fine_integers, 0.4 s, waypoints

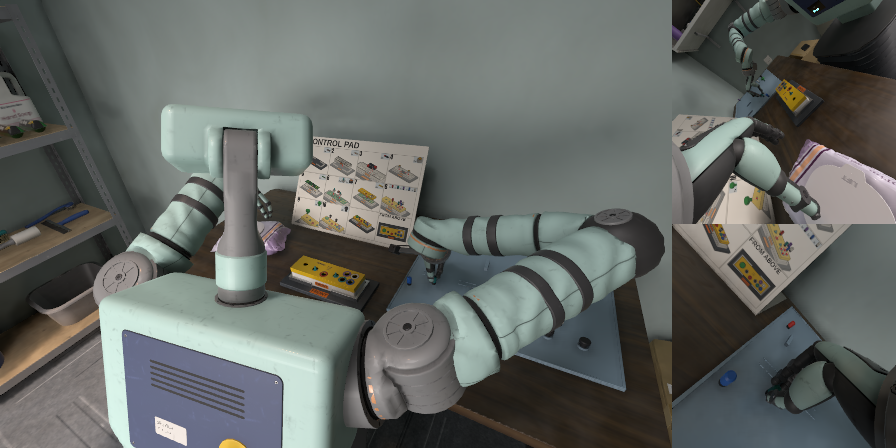R 545 -214 782, 0 0 -100, 99 -17 0, 8, tips 13 25 105, 18 45 106, 3 46 106. L 583 306 879, 0 0 -100, 13 99 0, 81, tips 13 10 103, 18 -89 104, 3 -90 105. Base. Camera -127 -263 1342, 78 34 -52, 35 -93 -9
54513,-21417,78189,-24019,-20211,-40,755,1279,2543,10461,1760,4500,10630,282,4616,10593,58311,30595,87906,-2115,-31320,73,8060,1270,1032,10331,1782,-8901,10427,342,-8950,10525,0,0,0

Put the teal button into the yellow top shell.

54565,-21414,79327,-24020,-20209,-42,3002,1282,1351,10444,1748,6186,10697,282,6072,10572,58312,30570,87911,-2115,-31320,96,8060,1270,1032,10331,1782,-8901,10427,342,-8950,10525,-8,-3,1
